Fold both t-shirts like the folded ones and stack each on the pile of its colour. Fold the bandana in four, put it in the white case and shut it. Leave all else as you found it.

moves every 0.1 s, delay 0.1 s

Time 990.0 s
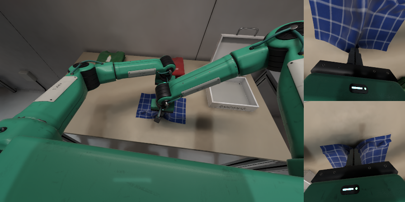C555 R514650329501599511401500515002e590545320 L520651371500600505401500515002e432587338 E508555

R500470499 L500470499
R500471499 L500470500
R500471499e504479494 L500470500
R500471500e503480494 L500471500501500499500
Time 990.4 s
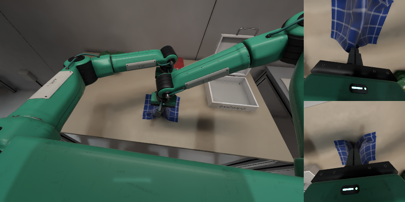C555 R514638329501599511401499515002e593537318 L520638371500600505401500515002e431581340 E508555

R500470499501500500500 L500471499
R500470499 L500470499
R500471500 L500470500
R500471501501500499500 L500470501501500500500
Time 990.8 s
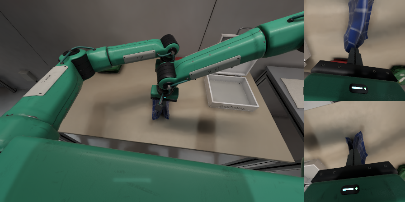C555 R514625329501599511401499515002e595529315 L520626371501600506401500515002e430575342 E508555

R500471500 L500470501
R500471501 L500470501502499500500
R501471502501500500500 L501471502502499500500
R501474503e504486493 L501474503502500500500
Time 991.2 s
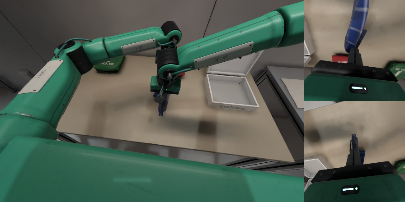C555 R514613330502599512401500515002e597522312 L520613372501600508401500514002e430568343 E508555

R501477503 L501478503502500500500
R500483502 L500482502
R500488501501500500500 L500488501501500500500
R500493500 L500493500
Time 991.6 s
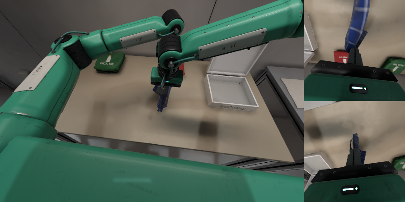C555 R514605332502599513401500515002e598517309 L520605374501600510401500514002e431563343 E508555

hold
hold
hold
hold
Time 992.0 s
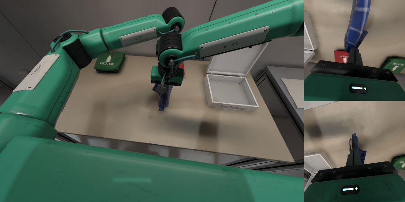C555 R514604332502599514401500515002e598516308 L521604374501599510401500515002e431562343 E508555

hold
hold
hold
hold
